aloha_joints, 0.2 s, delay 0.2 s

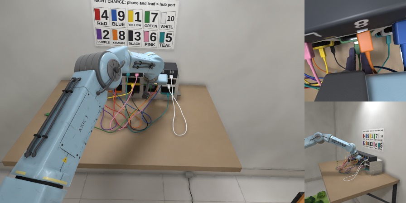R joints -10 62 -21 55 34 46 -58, 840 58 103, 51 20 -83, 37 -93 0, 11. Torso joints 537. Camera 15 -242 609, 78 27 -56, 36 -93 5
[-0.178, 1.080, -0.371, 0.953, 0.595, 0.806, -1.014, 0.16, 0.537]

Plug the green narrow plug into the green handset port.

[-0.176, 1.122, -0.389, 0.862, 0.569, 0.854, -0.981, 0.00, 0.537]
